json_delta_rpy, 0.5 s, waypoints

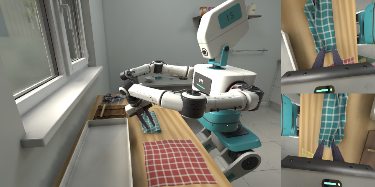R 466 -97 42, -44 13 -89, 90 1 -44, 28. L 458 100 41, -44 -15 -89, -90 -2 44, 28. Base. Camera 561 803 485, -7 -94 -34, -100 8 -1

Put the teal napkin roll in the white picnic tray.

{"right": {"position": {"x": -0.3, "y": 0.0, "z": 12.0}, "rotation": {"roll": 10.2, "pitch": -5.4, "yaw": -4.5}, "grip": 0.26}, "left": {"position": {"x": -0.5, "y": -0.3, "z": 12.3}, "rotation": {"roll": -10.0, "pitch": -5.7, "yaw": 4.4}, "grip": 0.26}}
